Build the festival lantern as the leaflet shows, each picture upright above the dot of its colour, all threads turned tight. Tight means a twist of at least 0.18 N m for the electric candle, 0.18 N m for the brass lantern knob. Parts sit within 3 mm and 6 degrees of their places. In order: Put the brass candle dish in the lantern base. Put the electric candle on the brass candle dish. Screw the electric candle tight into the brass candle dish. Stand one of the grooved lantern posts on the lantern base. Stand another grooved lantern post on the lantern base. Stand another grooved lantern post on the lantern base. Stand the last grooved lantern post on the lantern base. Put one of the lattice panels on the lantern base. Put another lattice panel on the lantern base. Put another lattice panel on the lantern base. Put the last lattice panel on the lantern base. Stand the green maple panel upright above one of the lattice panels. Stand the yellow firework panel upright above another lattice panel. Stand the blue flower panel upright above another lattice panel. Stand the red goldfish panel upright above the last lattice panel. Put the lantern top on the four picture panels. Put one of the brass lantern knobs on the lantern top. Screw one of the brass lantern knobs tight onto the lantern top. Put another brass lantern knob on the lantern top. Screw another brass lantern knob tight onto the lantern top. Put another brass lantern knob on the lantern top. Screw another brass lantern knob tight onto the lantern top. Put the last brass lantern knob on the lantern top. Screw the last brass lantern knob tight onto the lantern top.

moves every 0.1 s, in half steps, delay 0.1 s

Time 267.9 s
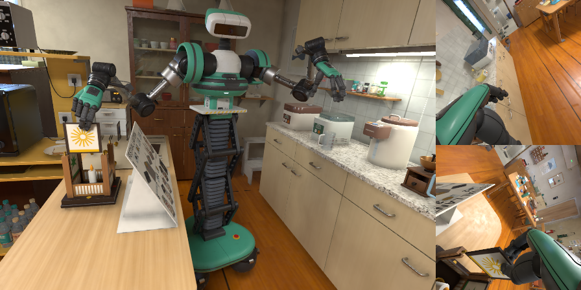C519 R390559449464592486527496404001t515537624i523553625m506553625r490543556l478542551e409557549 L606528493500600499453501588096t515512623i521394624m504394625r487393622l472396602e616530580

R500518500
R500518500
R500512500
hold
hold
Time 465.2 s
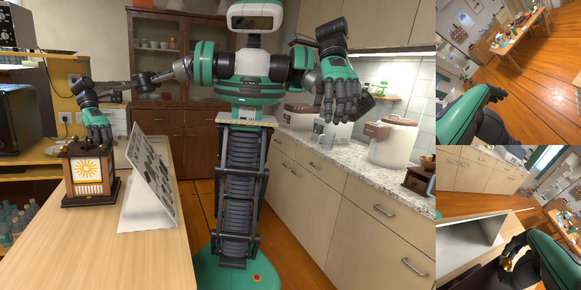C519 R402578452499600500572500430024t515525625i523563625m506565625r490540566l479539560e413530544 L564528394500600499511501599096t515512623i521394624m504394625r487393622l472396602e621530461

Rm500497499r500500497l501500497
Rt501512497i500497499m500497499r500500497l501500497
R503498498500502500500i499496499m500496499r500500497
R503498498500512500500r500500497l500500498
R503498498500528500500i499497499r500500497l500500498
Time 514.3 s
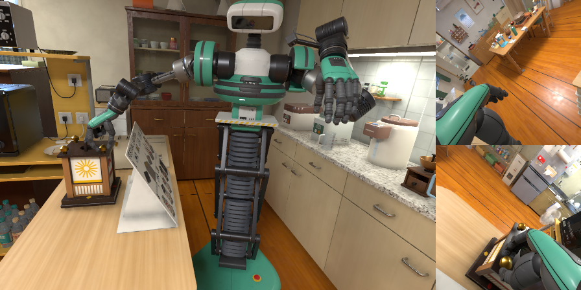C519 R402578452504600501403504476019t514529624i524562625m507564624r490541557l478541551e413531543 L564528394500600499511501599096t515512623i521394624m504394625r487393622l472396602e621530461

R496500505503562501500
R499500503503526501500
hold
R498500504500500500500t503511497r499501499
R498500504500498500500t503509498i499497499m500497498
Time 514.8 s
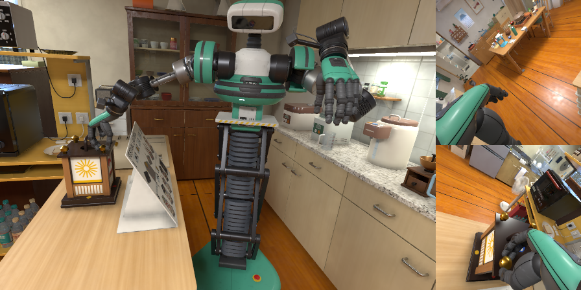C519 R401578452504600500402504521019t514528624i524562625m506563625r490542556l478541551e414535532 L564528394500600499511501599096t515512623i521394624m504394625r487393622l472396602e621530461

R498500501500492500500t501504500i500499500m500499500r500501500
R498500501500482500500t499500500i500501500m500501500r501499500
R498500501500462500500t499499500i500501500m500502500
R500502500500440500500t499499499i500502500m500503500
R503502498498416501500t500499499i500503500m500503500e506500570
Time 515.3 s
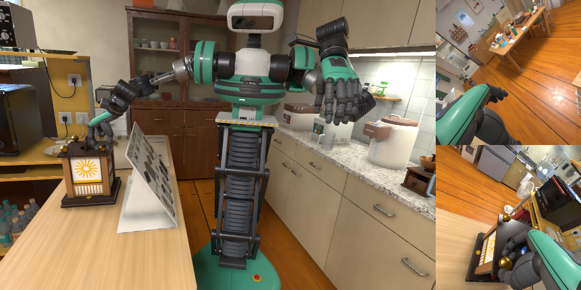C519 R401578452504600500400504508022t515526625i524563625m506564625r491542556l478542551e413532535 L564528394500600500511501599096t515512623i521394624m504394625r487393622l472396602e621530461

R505500497498398501500t500496499i500506500m500506500r500500501l500500501
R500498500498390504500t500495500i500507500m500506500r499499502l500499504
R500496500496388505500t500497501r499499506l500499503
R500498500493388504500r500499504l501498505
R502498499494390502500t501500500i500502500l500500503
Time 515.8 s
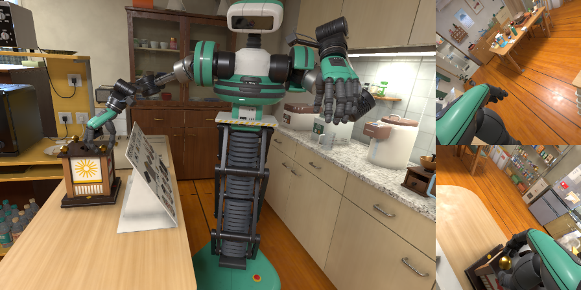C519 R402579452501600503436502423035t514521624i524571625m506572625r490541560l478540554e418535556 L564528394500600499511501599096t515512623i521394624m504394625r487393622l472396602e621530461

R500496500494406502500r500500502l500500503
R501496497494424502500l500500502
R501496497496450501500r500500502
R502496499497472499500r500500502
R500498500499488498500r500500502l501500501
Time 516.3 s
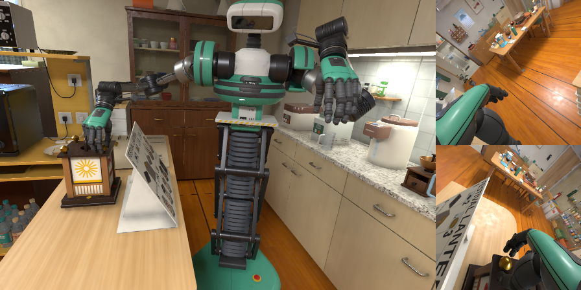C519 R402578451499600500497500400036t515521624i524573625m506572625r490540563l478540558e418533558 L564528394500600499511501599096t515512623i521394624m504394625r487393622l472396602e621530461

Rr500500502
Rr500500502
Rl500499501
hold
R500500500500496500500
R498500501500494500500t500501500i500499500m501499500
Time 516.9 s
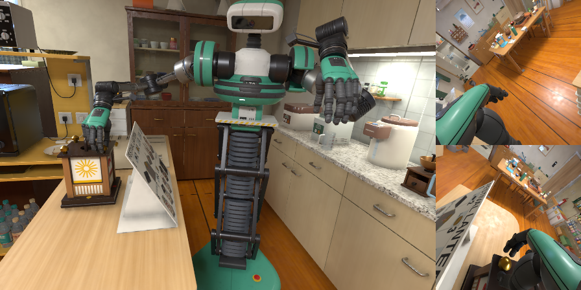C519 R402578451499600499500499400036t515521624i524573625m506572625r490540566l479539560e418533558 L564528394500600499511501599096t515512623i521394624m504394625r487393622l472396602e621530461

Rt500507500i500494500m501493500
R498498501500498500500t500511500i500490500m500489500
Rt500510500i500489500m500489500
Rt500500499i500499500m500501500
R502500499t501509497i499500499m500499498r500500498l500501498
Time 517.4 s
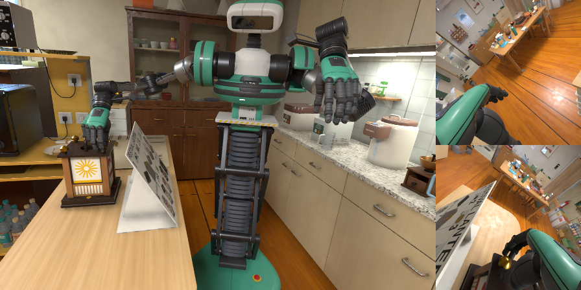C519 R402578451499600499503499400021t515527625i524564625m506563625r490540566l479539560e418533558 L564528394500600499511501599096t515512623i521394624m504394625r487393622l472396602e621530461

Rt502522492i498495497m499494495r500500497l501500497
Rt503530489i498489496m499488495l501500497
Rt503527489r500500497l501500497
Rt503528489i499486496m500487495r500500497
R501498497500502500500l500500498
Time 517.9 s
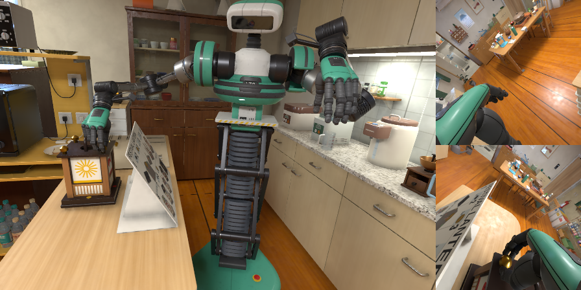C519 R402579452499600499503499400018t515531623i523564624m506563624r490540563l479539557e418533558 L564527394500600499511501599096t515512623i521394624m504394625r487393622l472396602e621530461

R499498498500516500500r500500497l500500498
R499498498501532502500l500501498
R498498501501542502500e504500509
R498498501500544500500r499501498l500501498
R496498501500544500500
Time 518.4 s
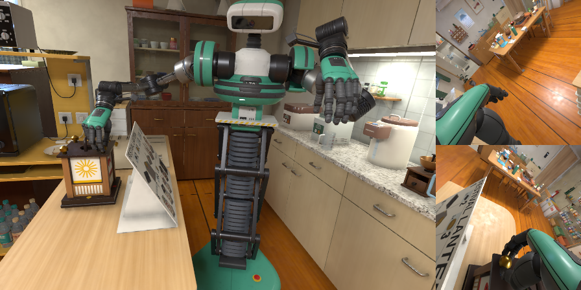C519 R402579451499600500485500401017t513530623i524563624m507563624r491540559l479540553e419534559 L564528394500600499511501599096t515512623i521394624m504394625r487393622l472396602e621530461

R497500499498542501500
R498500501498530501500t507529489i497488496r500501498l500501499
R498500501
hold
Rm499486494r500502499
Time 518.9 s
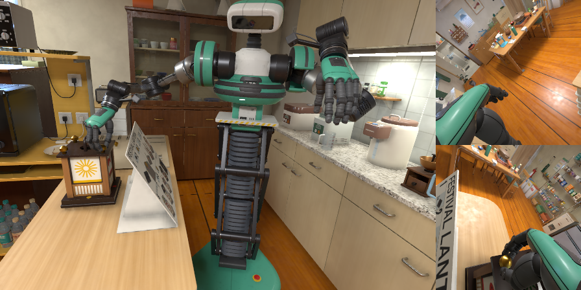C519 R402578452499600499458498409017t513531623i524563625m507563624r490541556l478541551e420536559 L564528394500600499511501599096t515512623i521394624m504394625r487393622l472396602e621530461

hold
R497500499502512499500
R497500499502526499500
R497502499501538502500
R498502501501542502500t508529488e494498487
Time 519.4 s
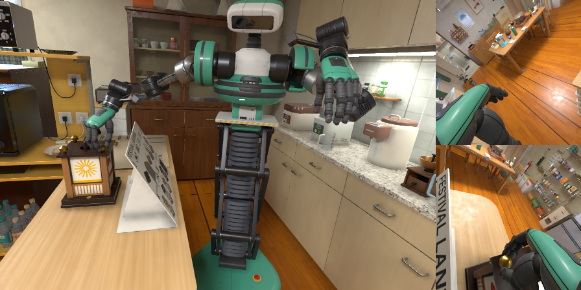C519 R401578452499600499448499415017t513530624i524563625m507563624r490543556l478542551e420536558 L564528394500600499511501599096t515512623i521394624m504394625r487393622l472396602e621530461

R497502502500544500500
R497500502500544500500
R497500502500530500500
hold
hold
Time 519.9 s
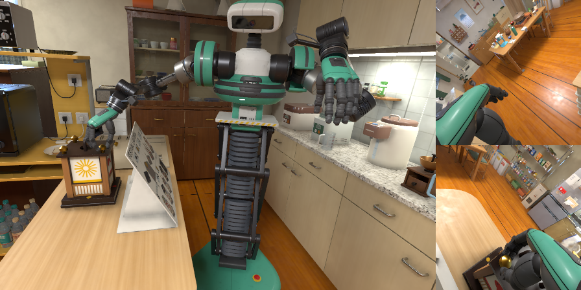C519 R401578452499600499424498436017t513530624i524563625m507563624r490543556l478542551e418536555 L564528394500600499511501599096t515512623i521394624m504394625r487393622l472396602e621530461

R497502502501514502500
R497502502501528502500e489490481
R497502502502538499500
R497502502502538499500
R497502502500526500500t510529488i498487495
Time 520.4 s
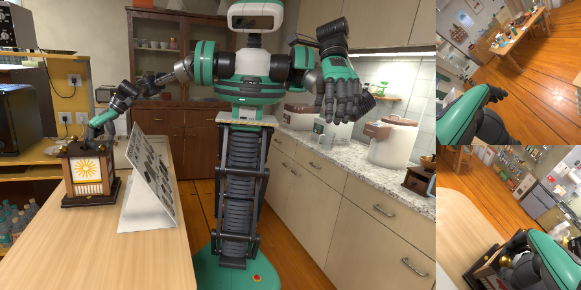C519 R401578452499600499413499451017t513531623i524563625m507563624r490543556l478542551e417535551 L564528394500600499511501599096t515512623i521394624m504394625r487393622l472396602e621530461

R495502503500512500500
hold
hold
R497502502502516499500
R497502502502528499500
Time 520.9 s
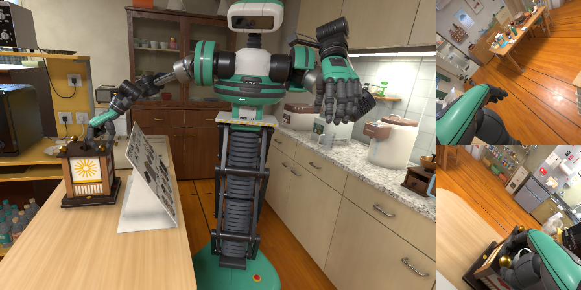C519 R401578452499600499408499461017t513531623i525562624m507562624r490543556l478542551e416534548 L564528394500600499511501599096t515512623i521394624m504394625r487393622l472396602e621530461

R497502502501524502500e490488478
hold
Rt512529487
hold
R498500501500500500500
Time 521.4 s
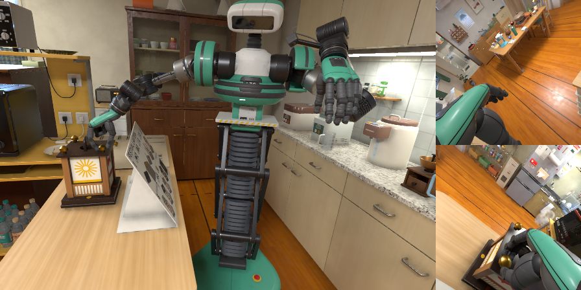C519 R401578452498600499404498471016t513531623i525563624m506562624r490543556l478542551e415533546 L564528394500600499511501599096t515512623i521394624m504394625r487393622l472396602e621530461

hold
hold
Rt513529488i496486495
Rt511525490i496488495m499489495
Rt505511497i498495498m500495498
Rt499500500i501500500m501500500
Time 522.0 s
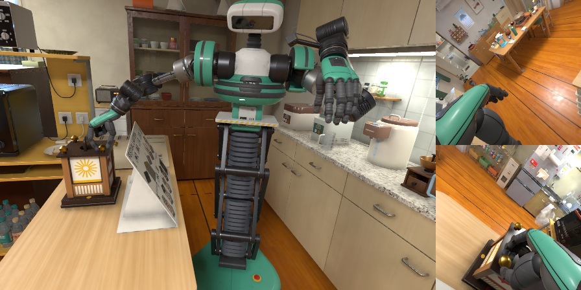C519 R401578452498600499404498471017t513531623i524563624m506562624r490543556l478542551e415533546 L564528394500600499511501599096t515512623i521394624m504394625r487393622l472396602e621530461

Rt500499500i501501500m500501500
Rt500499500i501502500m500502500
Rt500499499i500502500m500503500
Rt501496499i500504500m500505500
Rt502492500i499507500m500508500r500499502l500499504
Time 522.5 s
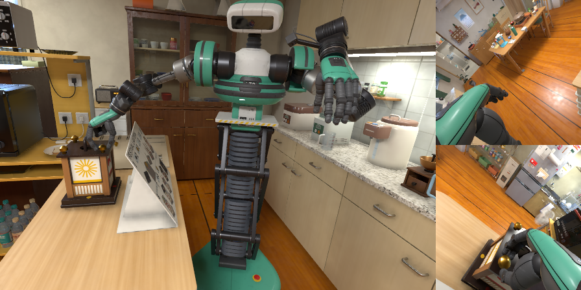C519 R401578452498600499404498471023t513527623i525566624m507565624r490543556l478542551e414533546 L564528394500600499511501599096t515512623i521394624m504394625r487393622l472396602e621530461

Rt502493501i499506501m500507501r500498506l500499503
Rt501496501i499504501r500498504l501498506
Rr500498506l501499504
Ri499501500r500499505l500500503
Rl500500502
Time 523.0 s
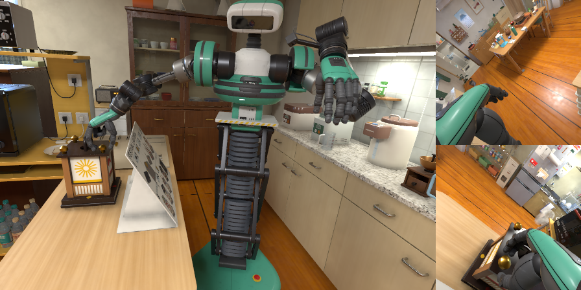C519 R401578452498600499404498471038t514520624i524573625m507573625r490540563l479539557e414533546 L564528394500600499511501599096t515512623i521394624m504394625r487393622l472396602e621530461

hold
Rr500500501
R500498500t500498500i500502500m500503500
R498476504502500499500l500500501
R493450512
R486450543502504499500
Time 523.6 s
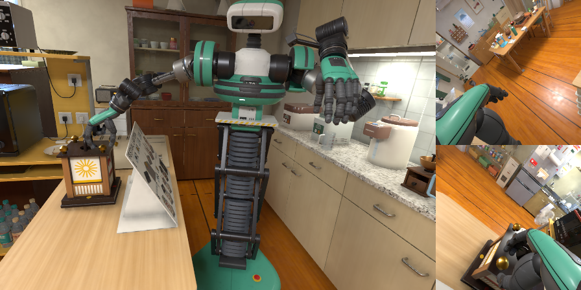C519 R400573453499600500404499471042t514518624i524575625m507576625r490540566l478539560e415533546 L564528394500600499511501599096t515512623i521394624m504394625r487393622l472396602e621530461

R473470583500506500500
R462484609500508500500
R458488617500508500500
R460490616502508499500e562528586
R461492615503508501500e563518580
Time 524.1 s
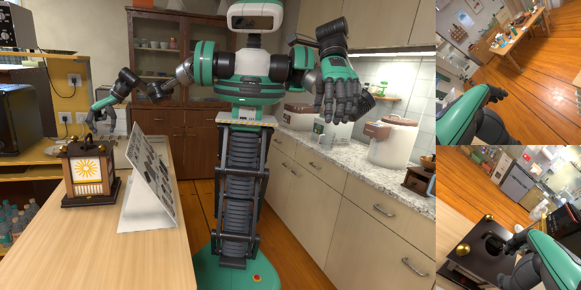C519 R393568475499600499403499476042t514518624i524575625m507576625r490540566l478539560e425542562 L564527394500600499511501599096t515512623i521394624m504394625r487393622l472396602e621530461

R462492612503508501500e566514574
R462494612501508502500e568512565
R462496612500508500500e572518553
R463502614502508499500e575530537
R462508612502506499500
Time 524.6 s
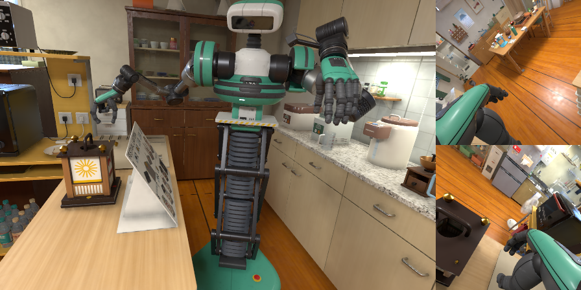C519 R383566503499600499402499482042t514518624i524575625m507576625r490540566l478539560e442546580 L564528394500600500511500599096t515512623i521394624m504394625r487393622l472396602e621530461

R464514611501506502500e569520524
R462520609501508502500e564526513
R464524608501508502500e554520509
R466530607500508500500e546506515
R466536607500506500500
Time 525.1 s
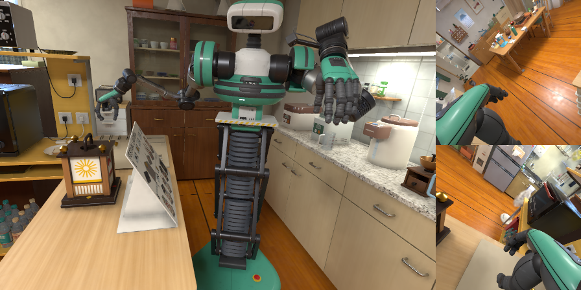C519 R373571531498600500401498488042t514518624i524575625m507576625r490540566l478539560e459553585 L564528394500600499511501599096t515512623i521394624m504394625r487393622l472396602e621530461

R465542605500506500500
R465548603501506502500
R467552599501508502500
R468556596501508502500
R470558595501506502500
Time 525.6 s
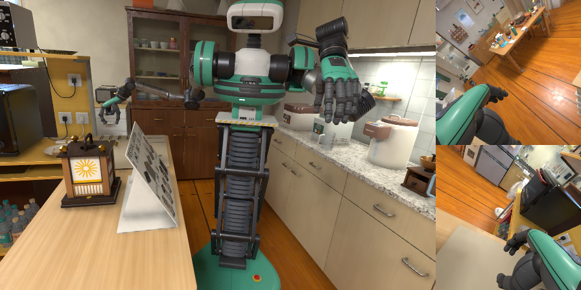C519 R363582558499600500400499494042t514518624i524575625m507576625r490540566l478539560e466552588 L564528394500600499511501599096t515512623i521394624m504394625r487393622l472396602e621530461

R470560595501506502500
R468560596501506502500
R467560594501506502500
R467560592501506502500
R467560592500508500500
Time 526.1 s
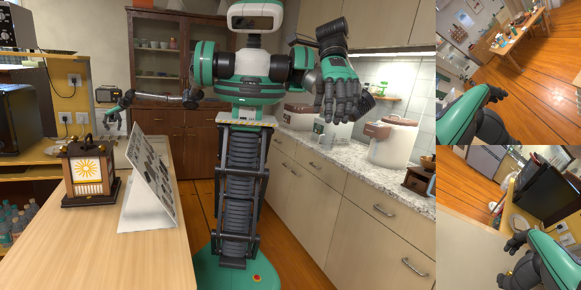C519 R355598583498600500400498499042t514518624i524575625m507576625r490540566l478539560e465552588 L564528394500600499511501599096t515512623i521394624m504394625r487393622l472396602e621530461

R467558592501508502500
R470558588501506502500
R480556559
R489552527501502502500
R496534505
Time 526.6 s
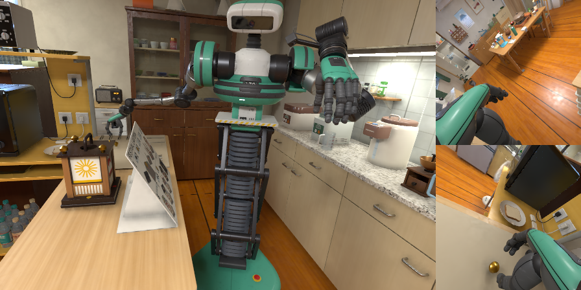C519 R347614603498600500400498504042t514518624i524575625m507576625r490540566l478539560e453550584 L564527394500600499511501599096t515512623i521394624m504394625r487393622l472396602e621530461

hold
R499500498
R500500500
hold
R500502500
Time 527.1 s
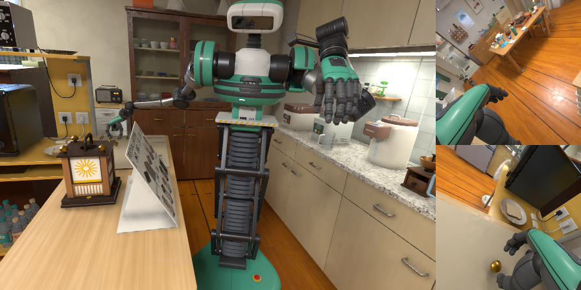C519 R347616603498600501400498504042t514518624i524575625m507576625r490540566l478539560e453550584 L564528394500600499511501599096t515512623i521394624m504394625r487393622l472396602e621530461

R501518497
R502538496
R502548496
R502546499
R502530499
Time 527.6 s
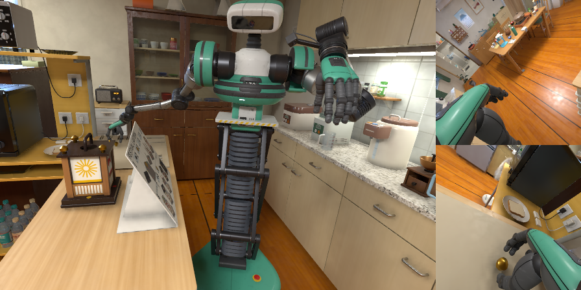C519 R347623603498600501400498505042t514518624i524575625m507576625r490540566l478539560e451552581 L564528394500600499511501599096t515512623i521394624m504394625r487393622l472396602e621530461

hold
hold
hold
Rt501504500i500496500m500495500
Rt501505500i500495500
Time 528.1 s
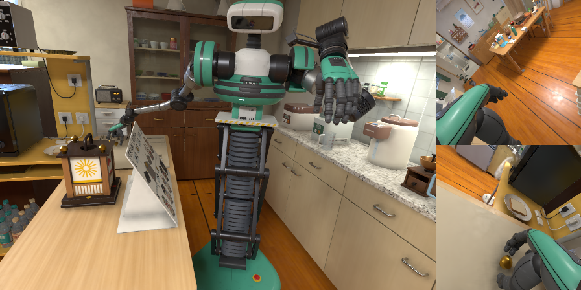C519 R348626603498600501400498505042t514518624i524575625m507576625r490540566l478539560e450553580 L564528394500600499511501599096t515512623i521394624m504394625r487393622l472396602e621530461

Ri500495500m500495500
Rt500503500i500495500m500495500
Rt500503500i500495500m500495500
Rt500503500i500495500m500495500
Rt500503500i500495500m500495500
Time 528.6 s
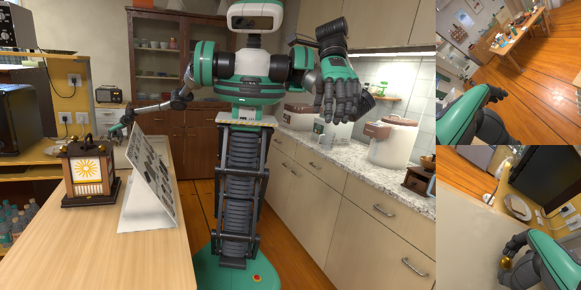C519 R347626603498600501400498505028t515524624i524567625m507567625r490540566l478539560e450553580 L564528394500600499511501599096t515512623i521394624m504394625r487393622l472396602e621530461

Rt500503500i500495500m500495500
Rt500503500i500495500m500495500
Rt500499500i500494500m500499500
Rt500504499i500498499m499498499
Rt501510498i499497499m499496498r500501498l501500498
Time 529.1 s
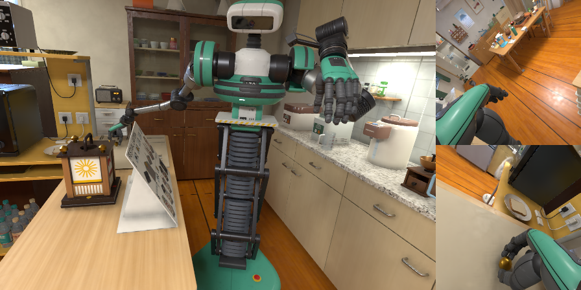C519 R347626603498600501400498505022t515525624i524561626m507562626r490540566l478539560e450552580 L564528394500600499511501599096t515512623i521394624m504394625r487393622l472396602e621530461

Rt501512498m500495498r500500497
Rt501510498i499497499m500496498l501500497
R500492500t500510498i499494498m500494498r500500497
R498470501r500500497l501500498
R498452501r500500497l500500498
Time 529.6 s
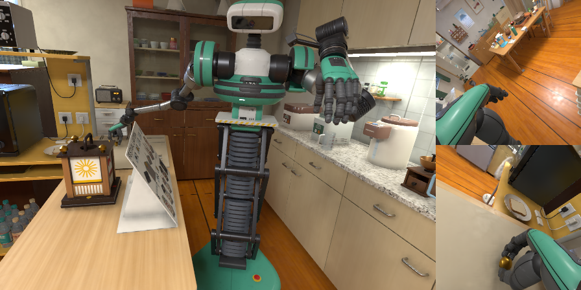C519 R347625603498600501400498505019t515527624i523561625m506562625r490540562l479539557e450552580 L564528394500600499511501599096t515512623i521394624m504394625r487393622l472396602e621530461

R499450503t500511497r500500497l500500498
R500462500l500500498
R500478500t501512497r500501497l500501498
Rl500501498
Ri499494498l500501498
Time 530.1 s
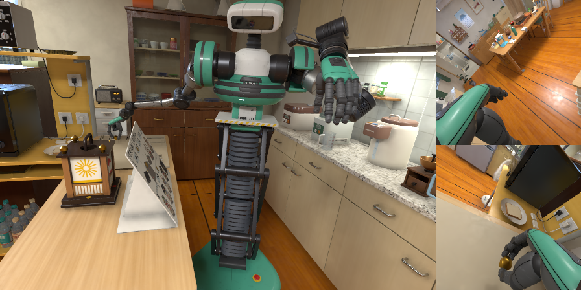C519 R348616603498600501400498505019t515527624i524561625m506562625r491541558l479540553e453551584 L564528394500600499511501599096t515512623i521394624m504394625r487393622l472396602e621530461

Rt501512497m500494497r499501499
R503492493500498500500t501513497l500501499
R508476480498490501500m500493497r499501499l500501499
R517462460499482503500r500502499
R526460435499472506500t501514496i499493498
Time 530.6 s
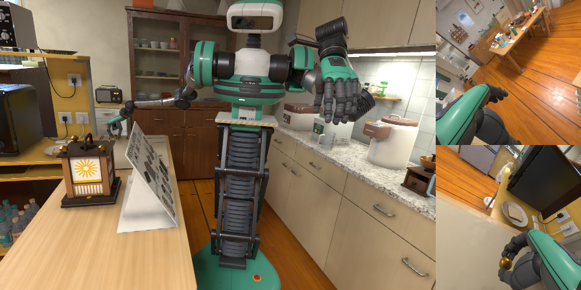C519 R349612599497600501400497498019t515527624i524561625m507561625r490542556l478542551e457551586 L564528394500600499511501599096t515512623i521394624m504394625r487393622l472396602e621530461

R533464416498464508500
R535466409498460508500
R536464406497460507500
R536464406497460507500
R534466407496460508500
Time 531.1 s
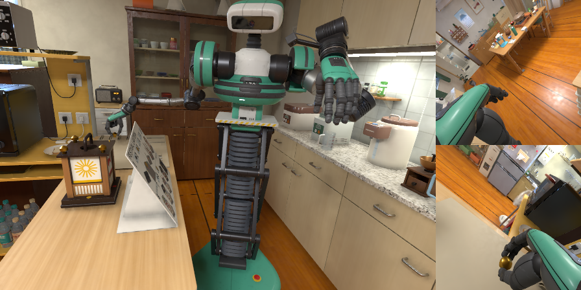C519 R357603578491600499405491469019t515528624i524561625m507562625r490543556l478542551e467552588 L564528394500600499511501599096t515512623i521394624m504394625r487393622l472396602e621530461

R535466409494460506500
R535466409493460504500
R535464409493460504500
R534464407493460507500
R534466407493460507500
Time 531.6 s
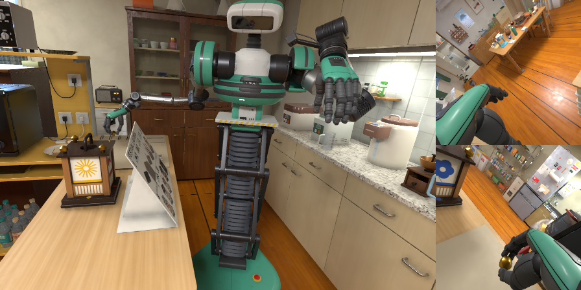C519 R366595555487599491422484439019t515528624i524561625m507562625r490543556l478542551e473553589 L564528394500600499511501599096t515512623i521394624m504394625r487393622l472396602e621530461

R534466407492460506500
R534464407492460503500
R533464408492460503500
R533464408491460504500
R533464408491460504500
